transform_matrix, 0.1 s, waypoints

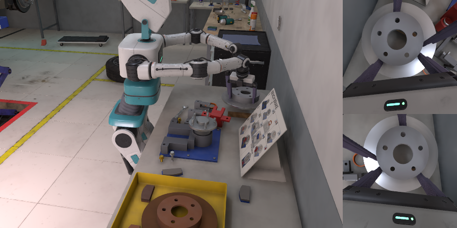R 624 3 116, 12 25 -96, 91 -41 0, 128. L 617 117 116, 15 -23 -96, -86 -51 -1, 128. Base. Camera 358 -1719 909, -8 88 -47, 100 9 0
right matrix: 0.395 0.911 0.118 0.624 0.875 -0.413 0.252 0.003 0.278 0.004 -0.961 0.116; gripper: 0.128
left matrix: 0.488 -0.860 0.148 0.617 -0.828 -0.510 -0.234 0.117 0.277 -0.009 -0.961 0.116; gripper: 0.128
base: 0.000 0.000 0.000

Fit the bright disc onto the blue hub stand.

right matrix: 0.333 0.933 0.140 0.613 0.864 -0.361 0.350 0.028 0.377 0.005 -0.926 0.151
left matrix: 0.477 -0.859 0.189 0.606 -0.798 -0.513 -0.316 0.077 0.368 0.000 -0.930 0.150; gripper: 0.126
base: 0.000 0.000 0.001
